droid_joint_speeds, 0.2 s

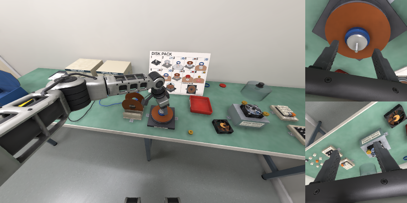R joints 79 125 -65 125 -84 85 -149, 235 -513 304, 26 -14 -96, 48 88 0, 64. L joints 77 5 -94 67 81 -66 -7, 503 -60 85, 9 -23 -97, 94 35 0, 64. Torso joints 461. Base. Head 0 46. Camera 121 0 533, 70 0 -72, 0 -100 0

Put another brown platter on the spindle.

[0.00, 0.00, 0.00, 0.00, 0.00, 0.00, 0.00, 0.42, 0.25, 0.08, 0.19, 0.20, 0.13, -0.30, -0.01, 0.42, 0.000, 0.000, 0.000, 0.00, 0.00, 0.00]
